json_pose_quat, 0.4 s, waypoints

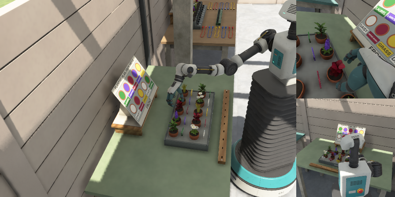R 718 -75 75, -8 33 -94, 97 26 0, 67, tips 15 6 124, 24 88 125, 6 88 126, -10 40 66, -21 39 59. Base. Camera 1144 1205 1161, -14 -78 -61, -96 25 -9
{"arm": {"position": [0.718, -0.075, 0.075], "rotation": [0.136, -0.600, -0.781, -0.107], "gripper": 0.067, "thumb": [0.015, 0.006, 0.124], "index": [0.024, 0.088, 0.125], "middle": [0.006, 0.088, 0.126], "ring": [-0.010, 0.040, 0.066], "little": [-0.021, 0.039, 0.059]}, "base": [0.000, 0.000, 0.000]}

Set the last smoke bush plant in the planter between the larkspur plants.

{"arm": {"position": [0.693, -0.082, 0.165], "rotation": [0.137, -0.600, -0.781, -0.107], "gripper": 0.070, "thumb": [0.015, 0.002, 0.124], "index": [0.024, 0.092, 0.125], "middle": [0.006, 0.092, 0.126]}}
